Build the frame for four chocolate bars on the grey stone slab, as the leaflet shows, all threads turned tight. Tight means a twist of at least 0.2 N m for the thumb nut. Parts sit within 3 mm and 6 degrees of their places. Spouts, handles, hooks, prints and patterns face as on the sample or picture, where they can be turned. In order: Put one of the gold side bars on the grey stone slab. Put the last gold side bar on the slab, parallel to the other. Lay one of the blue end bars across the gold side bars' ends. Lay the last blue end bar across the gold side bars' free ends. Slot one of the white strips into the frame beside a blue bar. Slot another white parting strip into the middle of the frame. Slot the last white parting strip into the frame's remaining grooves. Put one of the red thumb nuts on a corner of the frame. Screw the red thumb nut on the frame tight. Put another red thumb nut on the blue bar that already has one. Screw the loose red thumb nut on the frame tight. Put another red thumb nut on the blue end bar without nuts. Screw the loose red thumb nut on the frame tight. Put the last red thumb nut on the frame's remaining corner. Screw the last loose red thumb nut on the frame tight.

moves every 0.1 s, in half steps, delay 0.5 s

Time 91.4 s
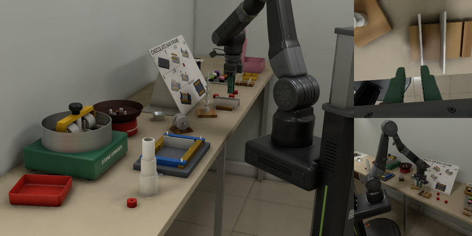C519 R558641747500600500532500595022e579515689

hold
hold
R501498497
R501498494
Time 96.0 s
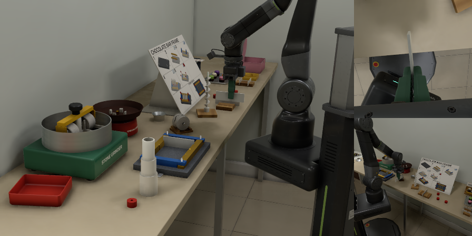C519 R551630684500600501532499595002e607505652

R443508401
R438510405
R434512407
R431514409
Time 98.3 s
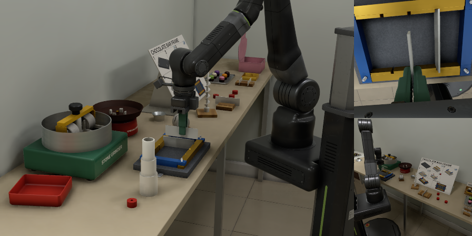C519 R507638614500600500532500595002e569513632

R476526511
R484530508
R495530503
R501524502
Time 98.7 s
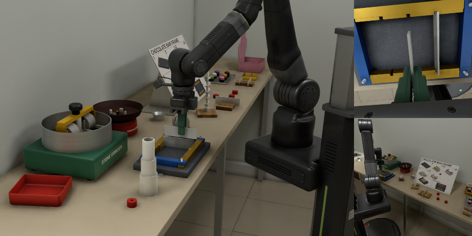C519 R505639614500600500532500595002e567514631

R503520501
R501520502
R501520502
R501518502
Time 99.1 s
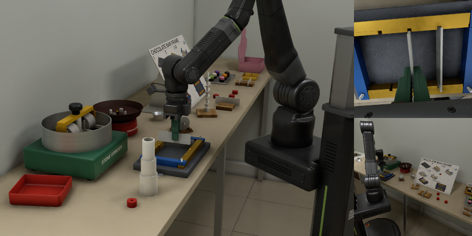C519 R501645616500600500532500595002e561517629

R503514501
R503508501
R501502502
hold
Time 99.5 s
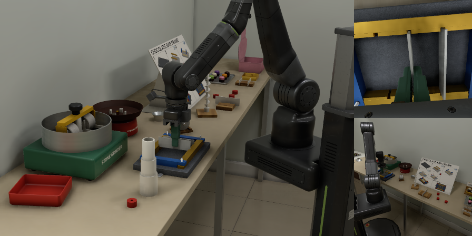C519 R501650616500600500532500595002e558519628

hold
R501500502500500500514
hold
hold
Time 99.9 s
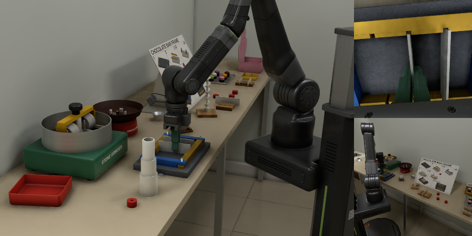C519 R501652616500600500532500595002e557520627

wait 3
R501492502
R501480502
R505462504
R508440509
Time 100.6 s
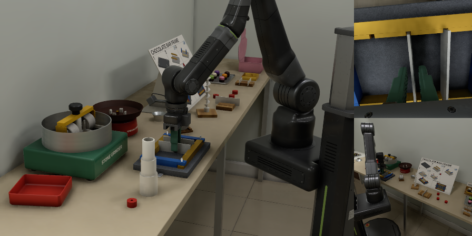C519 R501652616500600500532500595016e557520627

R525434526500500500506
R549446554
R567462573
R574474580
R576482584
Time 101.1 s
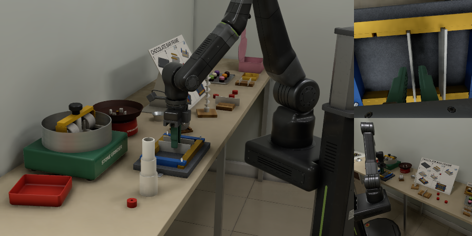C519 R502647616500600500532500595016e562516630

R575484585
R571486587
R567488592
R564490594
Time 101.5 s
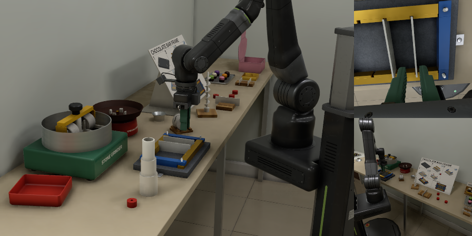C519 R513636628500600500532500595022e578509641

R559494598
R556496600
R551498603
R548500606
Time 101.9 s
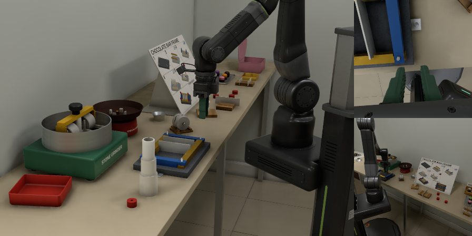C519 R529633647500600500532500595022e593506650

R543502606
R540504608
R536506611
R532508611
